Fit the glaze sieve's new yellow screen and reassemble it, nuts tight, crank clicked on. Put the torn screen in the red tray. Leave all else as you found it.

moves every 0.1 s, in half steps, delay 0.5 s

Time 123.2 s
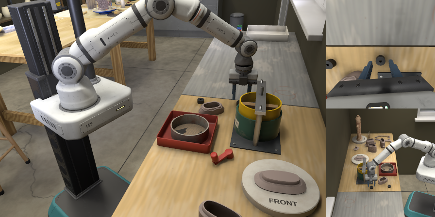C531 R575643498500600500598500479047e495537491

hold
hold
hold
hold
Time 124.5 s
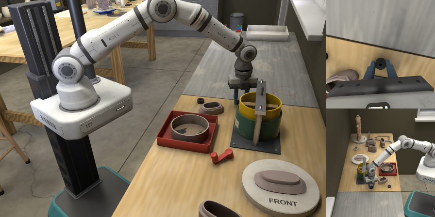C531 R575647498500600500600500497030e496540491

R518386457500446500500
R526402439500424503500
R531420427499410501500
R532438425500408500500
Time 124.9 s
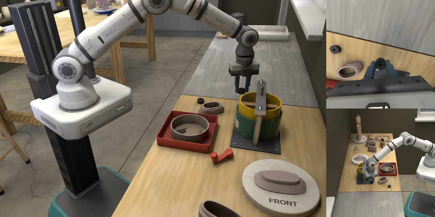C531 R575630498500600500600500501030e492533491

R528454435500414500500
R521480452500422500500
R514508468500430500500
R508526485500442500500
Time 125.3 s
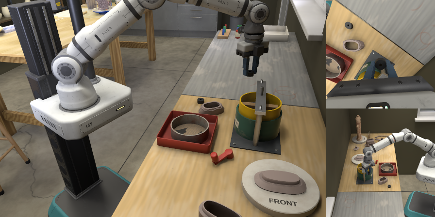C531 R580607488500600500590500543030e489528486

R503532495499456499500
R500526500499474499500
R499518501500488500500
R500508500
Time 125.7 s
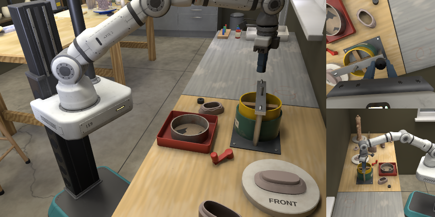C531 R585600475500600500550500587030e492533480

hold
hold
hold
hold
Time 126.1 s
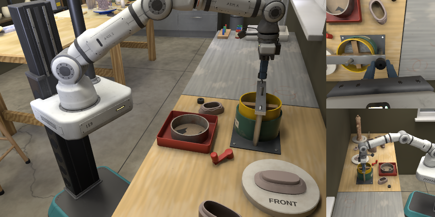C531 R586606474500600500525500597030e493535479

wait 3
R500502500
R500504500
R500508500
R497510500
R497512500
R500512500
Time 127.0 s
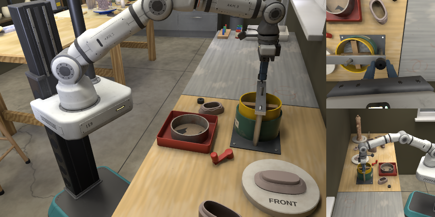C531 R586606474500600500524500597030e494535479

R500510500
R500500500500500500500
hold
hold
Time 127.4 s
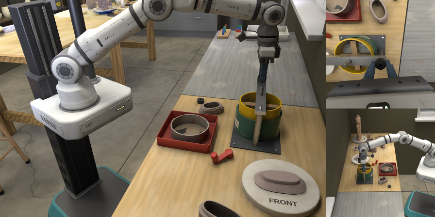C531 R586608474500600500524500597030e494536479

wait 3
R500500500500508500500
R499500501500550500500
R499500501500594500500
R499500501500618500500
R499500501500622500500
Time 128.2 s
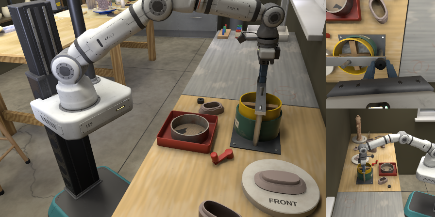C531 R586609474500600500524500597030e494536479

R499500501500622500500
R499500501500622500500
R500500500500624500500
R500500500501624499500
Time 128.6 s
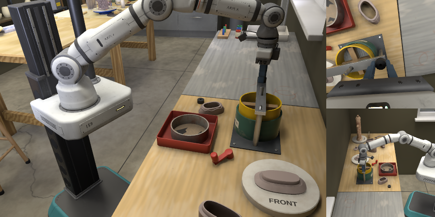C531 R586609474500600500555500584030e494536479

R500500500501624499500
R500500500501622499500
R500500500501622499500
R500500500501624499500
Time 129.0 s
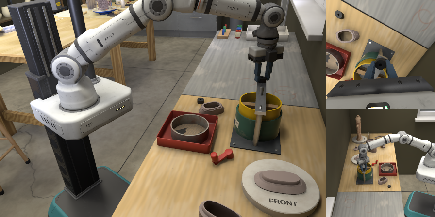C531 R586609474500600500599500511030e494536479

R500500500501624499500
R500500500500624497500
R500500500499622499500
R500500500500622500500
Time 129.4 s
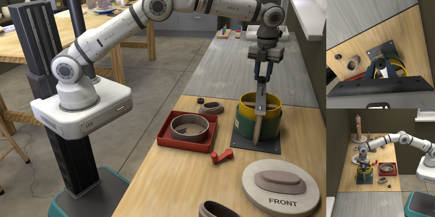C531 R586609474500600500571500430030e494536479

R500500500501624499500
R500500500500624500500
R500500500500622500500
R500500500500622497500
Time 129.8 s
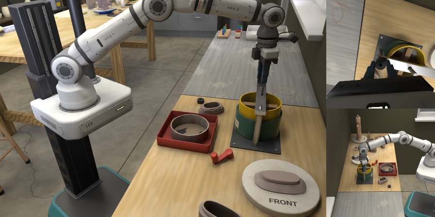C531 R586609474500600500491500400030e494536479

R500500500500624500500
R500500500501624499500
R500500500500624497500
R500500500500622500500
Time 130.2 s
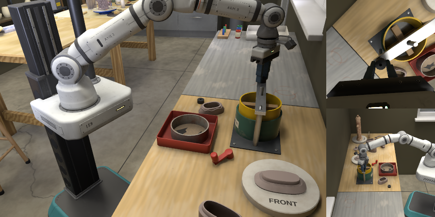C531 R586609474499600500417499444030e494536479

R500500500500622500500
R500500500499616499500
R500500500499574499500
R500500500499528499500
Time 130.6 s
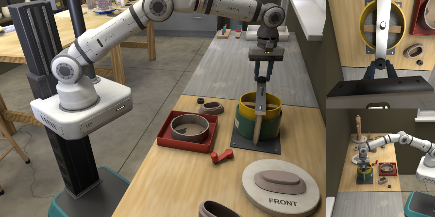C531 R586609474500600500404500529030e494536479

hold
hold
R500500500500452500511
R500500500500402500500
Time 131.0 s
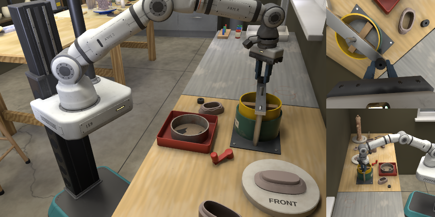C531 R586609474500600500460500592030e494536479

R500500500499380499500
R500498500499378499500
R499498501500376500500
R500500500499376501500
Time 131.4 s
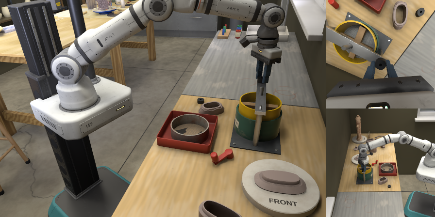C531 R586609474500600500472500596030e494536479

R500500500499378501500
R500498500500378500500
R500500500500376500500
R499500499500376500500
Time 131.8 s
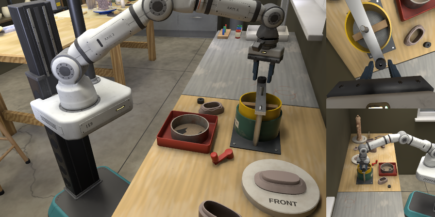C531 R586609474500600500413500549041e494536479

R499500501499378501500
R500498500499378501500
R500498500500376500500
R500500500500376500500
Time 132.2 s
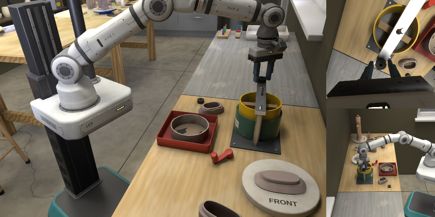C531 R586609474500600500407500464041e494536479

R497500500500378500500
R499500501499378501500
R500498500499378501500
R500500500500376500500
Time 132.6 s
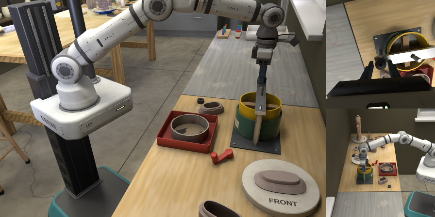C531 R586609474500600499469499405041e494536479

R500500500500376500500
R500500500500378500500
R500500500499378501500
R500500500500376500500
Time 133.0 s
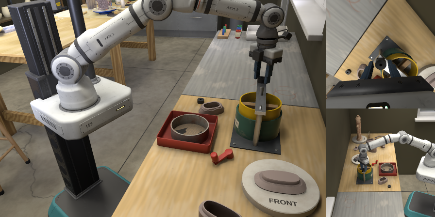C531 R586609474500600500554500416041e494536479

R500498500500376500500
R500498500500378500500
R500500500500378500500
R500500500500386500483
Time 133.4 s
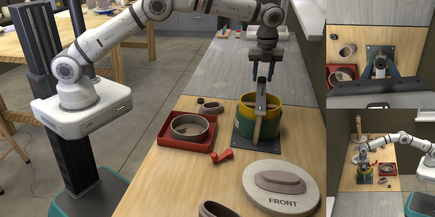C531 R586609474500600500599500489041e494536479

R500500500500426500500
R499498501500478500500
R499500501500544500500
R500500500500594500500
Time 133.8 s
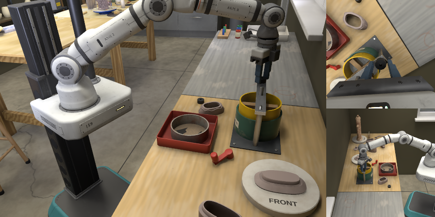C531 R586609474500600500571500570041e494536479

R500500500500618500500
R500500500500624500500
R500500500499624499493
R500500500499624499500
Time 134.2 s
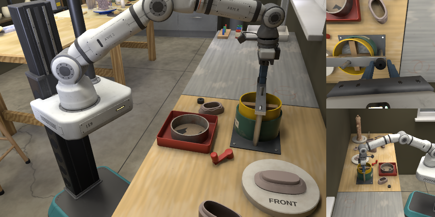C531 R586609474500600500526500597032e494536479

R500500500500622500500
R500500500501622499500
R500500500501624499500
R500500500500624500500
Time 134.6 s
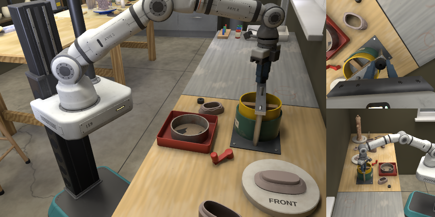C531 R586610474500600500585500552031e494536479

R500500500500624500500
R500500500499622499500
R500500500499622499500
R500500500500624500500
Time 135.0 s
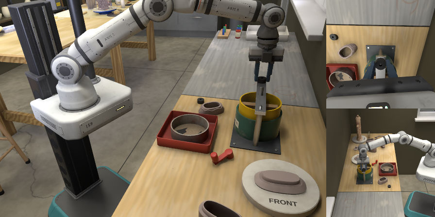C531 R586610474500600500595500467031e494536479

R500500500500624500500
R500500500499624499500
R500500500499622499500
R500500500500622500500
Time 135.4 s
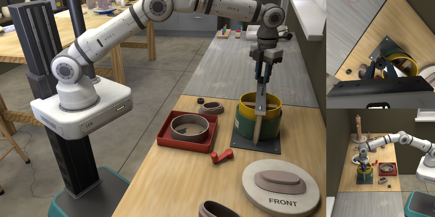C531 R586610474500600500534500406031e494536479

R500500500501624499500
R500500500500624497500
R500500500500624500500
R500500500500622500500
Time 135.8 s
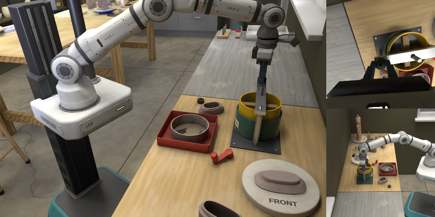C531 R586610474500600500449500414031e494536479

R500500500500622497500
R500500500501624499500
R500500500500624500500
R500500500500614500500
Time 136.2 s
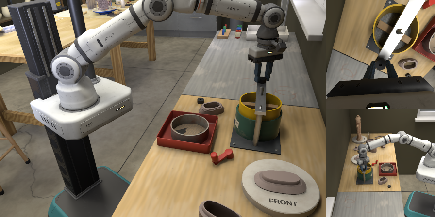C531 R586610474500600500401500485031e494536479

R500500500500574500500
hold
hold
R500500500500500500500
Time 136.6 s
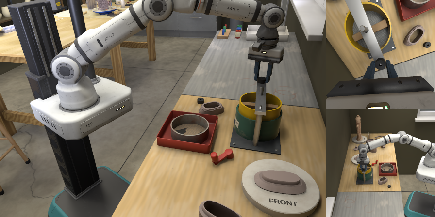C531 R586610474500600500426500567031e494536479

R500500500500492500510
R500500500500452500500
R500500500500406500500
R500500500500382500500
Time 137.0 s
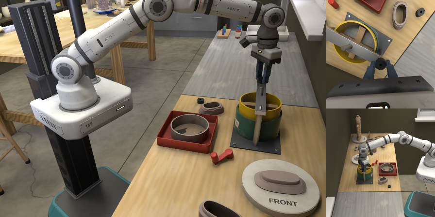C531 R586610474500600500472500596031e494536479

R499498501500378500500
R499498501500378500500
R500498500500376500500
R500500500500376500500
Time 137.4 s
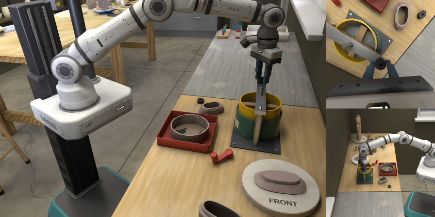C531 R586610474500600500460500591039e494536479

R500500500500378500500
R500500500500378500500
R500500500500376500500
R499500499499376501500
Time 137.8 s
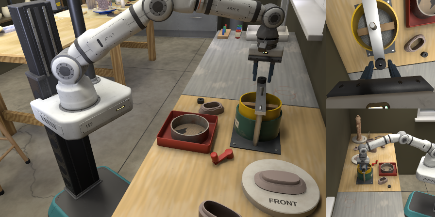C531 R586610474500600500404500529041e494536479

R499500499499378501500
R499498501500378500500
R499500501500376500500
R500498500500376500500
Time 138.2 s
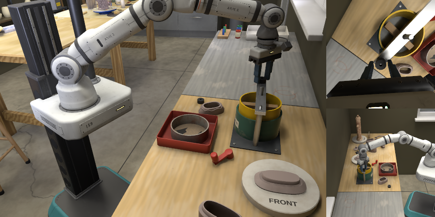C531 R586610474500600500417500444041e494536479

R500500500500378500500
R500500500500378500500
R500500500500378500500
R500498500500376500500
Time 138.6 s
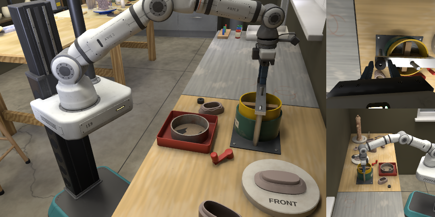C531 R586610474500600500491500400041e494536479

R500500500500376500500
R500498500499378499500
R500500500499378499500
R499500501499376501500
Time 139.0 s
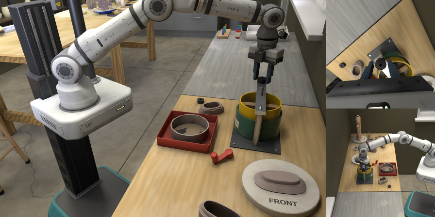C531 R586610474500600500571500430041e494536479

R500500500499376501500
R500500500500378500500
R500498500500386500483
R500498500500426500500
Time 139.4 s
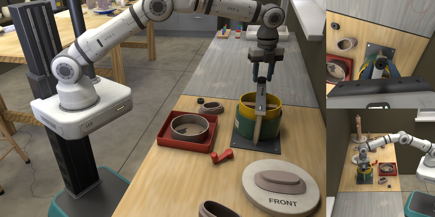C531 R586610474500600500599500511041e494536479

R500500500500478500500
R500500500500544500500
R500500500500596500500
R500500500501620499492
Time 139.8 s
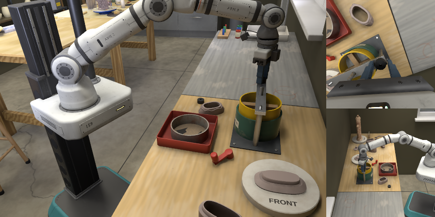C531 R586610474500600500554500584041e494536479

R499500501501622499500
R500500500500622500500
R500500500501624499500
R500500500500624497500
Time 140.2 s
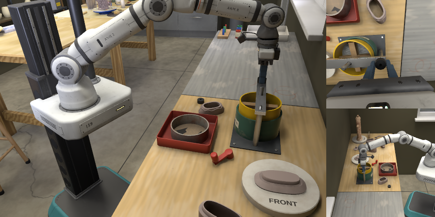C531 R586610474500600500537500593031e494536479

R500500500500622500500
R500500500500622500500
R500500500499624499500
R500500500499624499500
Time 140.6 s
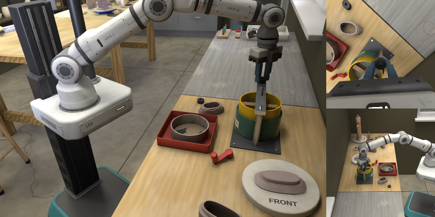C531 R586610474499600500595501532031e494536479

R500500500499624499500
R500500500499622499500
R500500500499622499500
R500500500499624499500
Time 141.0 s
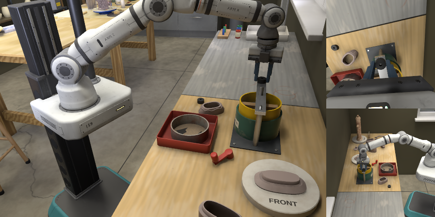C531 R586610474499600500585500447031e494536479

R500500500499624499500
R500500500500624500500
R500500500500622500500
R500502500500622500500
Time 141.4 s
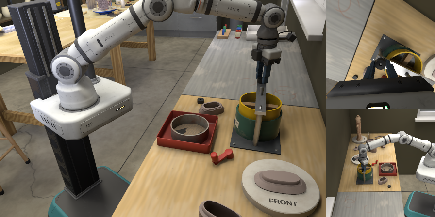C531 R586610474499600500513500401031e494536479

R500502500500624500500
R500502500500624500500
R500502500499622499500
R500502500499622499500
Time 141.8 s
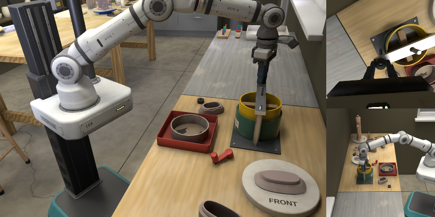C531 R586610474500600500431500428031e494536479

R500502500500624500500
R500502500500624497500
R500502500499616499500
R500500500500574500500
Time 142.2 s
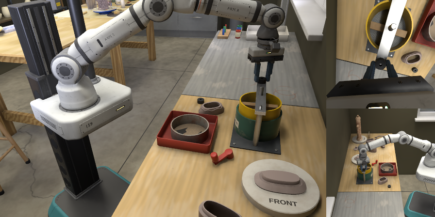C531 R586610474500600500400500508031e494536479

R500500500500528500500
hold
hold
R500500500500452500510
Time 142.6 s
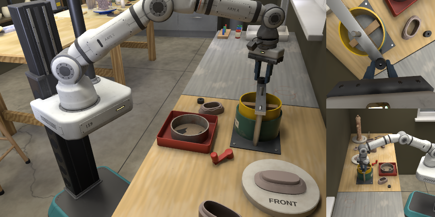C531 R586610474500600500443500582031e494536479

R500500500500402500500
R500500500500378500500
R499500501500378500500
R499500501500378500500
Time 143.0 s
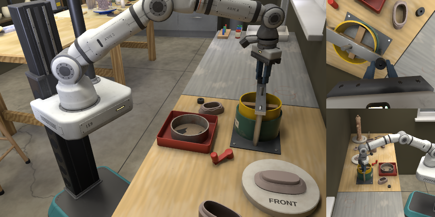C531 R586610474500600500472500596031e494536479

R500500500500376500500
R500500500500376500500
R500500500500378500500
R500498500500378500500
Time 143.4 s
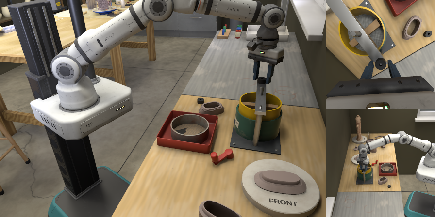C531 R586610474500600500426500567041e494536479

R500498500499376501500
R499500499499376501500
R500500500500378500500
R500500500500378500500
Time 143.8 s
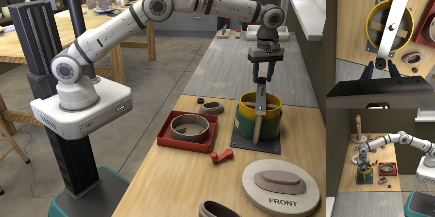C531 R586610474500600500401500485041e494536479

R500498500500376500500
R499500501500376500500
R499500501500378500500
R500500500500378500500
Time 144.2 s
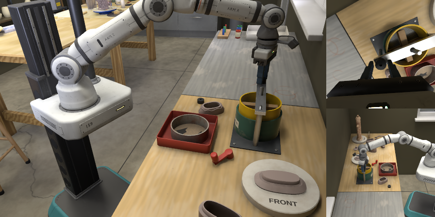C531 R586610474499600500449499414041e494536479

R500498500500376500500
R499500499500376500500
R499498499499378499500
R500500500499378499500
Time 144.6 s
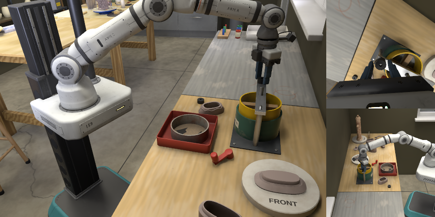C531 R586610474500600500535500406041e494536479

R500500500499378501500
R500500500499376501500
R500500500500376500500
R499498501500378500500
